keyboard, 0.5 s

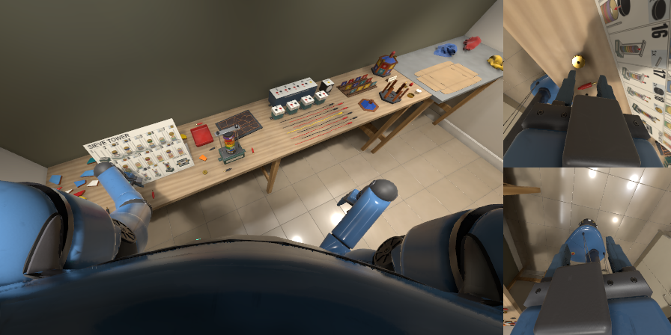R 429 741 200, 0 100 0, 73 0 -68, 69. L -610 844 329, 1 100 0, 22 0 98, 43. Base. Camera 909, 0 87 48, 100 0 0

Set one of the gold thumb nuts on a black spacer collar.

L> a17 f18 s12 q2
